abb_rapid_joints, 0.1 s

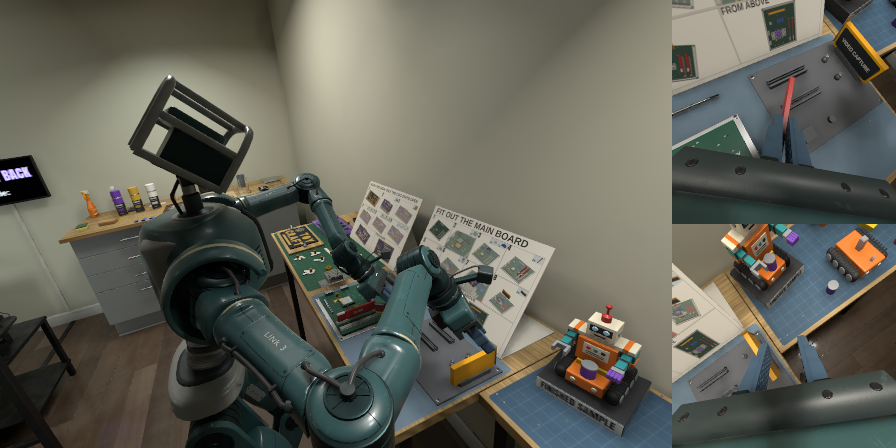R joints 76 71 -75 118 -126 82 71, 496 -363 182, 51 -24 -82, -41 -91 1, 35. L joints 96 12 -119 105 -138 44 81, 471 -80 89, 50 -43 -75, -65 -76 0, 6. Torso joints 439. Base. Camera 110 -732 643, 29 89 -36, 92 -36 -13
T_ROB_R: MoveAbsJ [75.6,70.9,-75.4,117.7,-126.4,82.0,71.3], vmax, fine, tool0;
T_ROB_R: g_MoveTo 34.7;
T_ROB_L: MoveAbsJ [96.5,11.5,-119.0,104.8,-138.3,43.9,81.3], vmax, fine, tool0;
T_ROB_L: g_MoveTo 5.8;
Set_torso [438.5];
Set_base [0.0,0.0,0.0];

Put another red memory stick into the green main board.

T_ROB_R: MoveAbsJ [75.5,70.9,-75.5,117.7,-126.7,81.9,71.5], vmax, fine, tool0;
T_ROB_L: MoveAbsJ [94.9,12.6,-117.6,111.8,-142.7,56.0,92.4], vmax, fine, tool0;
T_ROB_L: g_MoveTo 0.0;
Set_torso [440.0];
Set_base [0.1,-0.1,0.0];
